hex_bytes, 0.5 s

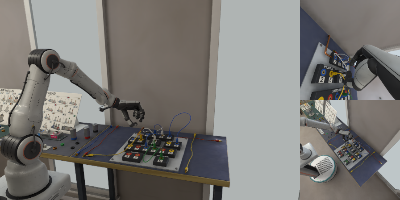R -74 495 1278, 53 82 -23, 62 -19 76, 11, tips 25 44 155, 25 90 157, 9 62 105, -14 57 94, -31 57 83. Base. Camera 1477, -1 26 97, 100 2 0

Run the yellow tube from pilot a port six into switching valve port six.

7C080058D4E3A5375EEBB800800800800800800800800800800800800800800800800800800
